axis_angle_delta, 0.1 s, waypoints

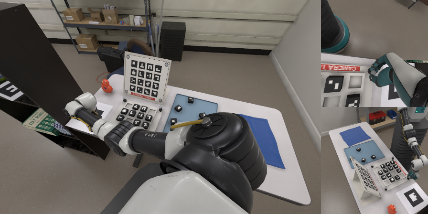R 557 -136 51, -5 -46 -89, 8 88 -47, 9, tips 16 35 124, 24 57 126, 6 60 125, -10 40 60, -21 39 54. Base. Head -50 51. Camera 44 -60 732, 40 -48 -78, -77 -64 1

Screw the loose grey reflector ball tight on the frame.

position: 0.1 -0.1 0.0; rotation: -0.01 0.00 -1.00 52.0; gripper: 0.0; thumb: 0.2 2.2 -0.9; index: -0.3 -1.3 -0.5; middle: -0.1 -1.1 -0.5; ring: -0.1 0.1 -0.3; little: 0.0 0.1 -0.3
base: 0.1 0.0 0.0
head: -0.5 0.1
